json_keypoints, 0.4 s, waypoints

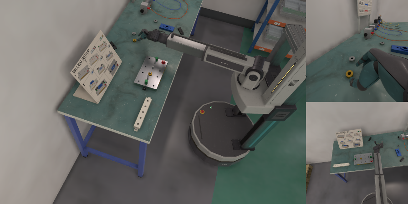R 834 -458 53, 66 -11 -75, -16 -99 0, 21, tips 15 20 122, 15 75 123, 7 36 87, -8 32 78, -18 32 70. Base. Camera 833 1075 1415, -7 -55 -83, -100 1 7
{"arm": {"points": [755.1, -445.2, 142.9, 837.3, -437.8, 53.5, 830.8, -478.0, 53.4], "thumb": [14.8, 20.0, 121.7], "index": [15.4, 75.1, 122.8], "middle": [6.6, 36.2, 86.8], "ring": [-8.4, 31.7, 78.4], "little": [-17.7, 32.0, 70.1]}, "base": [0.0, 0.0, 0.000]}

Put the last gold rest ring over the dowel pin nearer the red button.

{"arm": {"points": [759.6, -451.8, 131.7, 841.8, -444.9, 42.3, 835.3, -484.9, 42.3], "thumb": [15.4, 20.0, 121.8], "index": [15.4, 74.9, 122.8], "middle": [6.6, 36.2, 86.9], "ring": [-8.4, 31.5, 77.8], "little": [-17.5, 32.3, 70.9]}, "base": [-0.1, 0.0, 0.000]}
